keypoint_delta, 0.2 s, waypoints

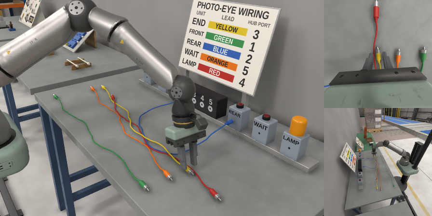R 79 541 735, 11 98 -18, -83 0 -55, 27. Base. Camera 573, 0 44 90, 100 0 0

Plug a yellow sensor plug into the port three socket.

R501512498500500501500501501 B500500500
